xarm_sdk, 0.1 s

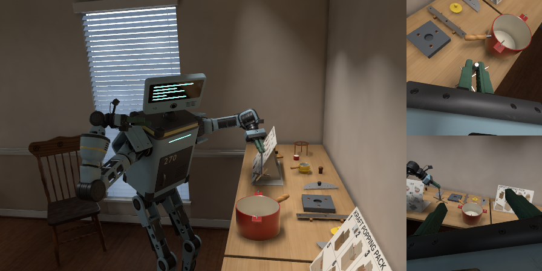R 254 -320 525, 81 58 -7, 57 -74 35, 110. L 528 220 284, 63 -37 -68, -51 -86 0, 9. Base. Camera 1367 -1214 838, -63 73 -27, 76 64 -5
right.set_servo_cartesian([254.3, -319.7, 525.1, 101.4, -69.1, 115.2])
right.set_gripper_position(850)
left.set_servo_cartesian([527.7, 220.2, 283.8, -179.9, -47.0, -30.5])
left.set_gripper_position(73)
base.move(0.0, 0.0, 0.0)

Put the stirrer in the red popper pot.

right.set_servo_cartesian([254.6, -320.4, 524.8, 101.5, -69.1, 115.2])
left.set_servo_cartesian([545.1, 186.0, 317.5, -179.8, -47.4, -28.2])
left.set_gripper_position(4)
base.move(0.1, 0.3, 0.0)
